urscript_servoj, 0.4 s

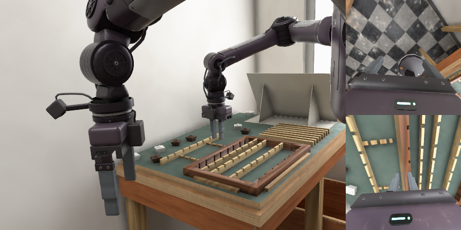R joints 99 56 -117 90 -71 5 54, 501 -342 109, 0 0 -100, -94 34 0, 22. L joints 136 56 -142 99 -75 21 142, 476 373 236, -1 0 -100, 30 -95 0, 110. Torso joints 764. Base. Camera 202 769 462, 39 -89 -22, -92 -38 -8
servoj([1.7304, 0.9724, -2.0346, 1.5667, -1.2356, 0.0919, 0.9393]) # right
rq_move(204) # right
servoj([2.3699, 0.9818, -2.4828, 1.7286, -1.3051, 0.3710, 2.4814]) # left
rq_move(0) # left
set_torso([0.764])
set_base([0.000, 0.000, 0.0000])

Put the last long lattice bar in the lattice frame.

servoj([1.6336, 0.7002, -2.0534, 1.0135, -1.2048, 0.2679, 0.7035]) # right
servoj([2.3681, 0.9832, -2.4834, 1.7298, -1.3026, 0.3690, 2.4821]) # left
set_torso([0.765])
